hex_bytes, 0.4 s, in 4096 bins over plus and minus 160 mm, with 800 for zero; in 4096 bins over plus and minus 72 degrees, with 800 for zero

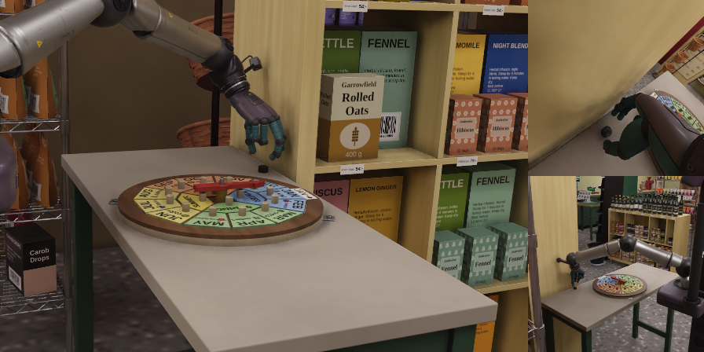R 18 388 1653, 8 99 9, 78 0 -63, 47, tips 15 16 125, 24 78 126, 6 77 125, -10 40 66, -22 39 60. Base. Camera 437, 1 26 97, 100 -5 0

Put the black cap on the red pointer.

7E08058CE800800800A0A7FB8558078007B48008017B5802800800800800800800800800800
